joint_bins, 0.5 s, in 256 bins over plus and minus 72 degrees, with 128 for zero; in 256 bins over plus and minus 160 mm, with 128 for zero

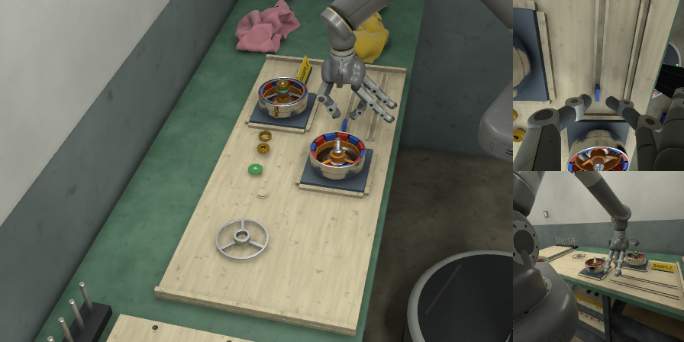R joints -51 39 -42 112 20 55 132, 526 141 78, -6 -2 -100, -92 -39 6, 24, tips 0 -24 176, 30 122 159, 0 23 178, -30 122 159. Torso joints 807. Camera -224 1376 1174, 49 -56 -67, -78 -62 -6

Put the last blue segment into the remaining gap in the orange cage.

129 129 129 128 129 128 128 40 128 128 128 128 128 128 128 128 128 128 128 128 128
